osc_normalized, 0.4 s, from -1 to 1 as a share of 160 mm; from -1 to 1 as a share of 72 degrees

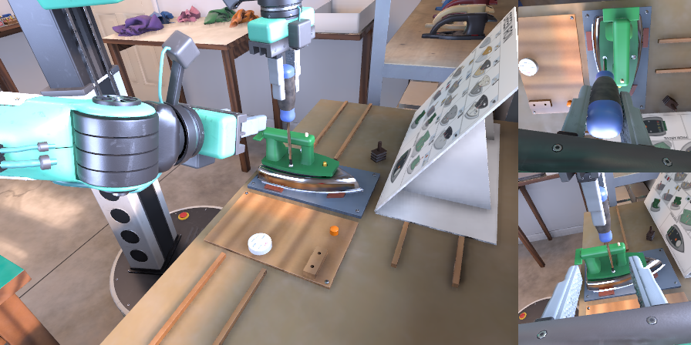R 403 -367 1032, 32 88 -35, 94 -34 -1, 52. L 454 -229 1020, 0 0 -100, 55 83 0, 29. Base. Camera 528 -794 1254, -20 79 -58, 98 17 -11

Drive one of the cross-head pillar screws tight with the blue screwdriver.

[0.000, 0.000, 0.000, 0.000, 0.000, 0.000, 0.06, 0.000, 0.004, 0.007, 0.004, -0.001, 0.593, 0.67, 0.000, 0.000, 0.000]
